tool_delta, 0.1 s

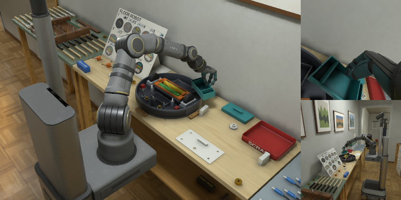R 278 804 1241, 8 100 2, 96 -9 28, 0, tips 13 32 104, 18 42 106, 3 44 105. Base. Camera 922, 0 59 81, 100 -1 0

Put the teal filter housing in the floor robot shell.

R580475498498501473500t502516493i499490496m500496498
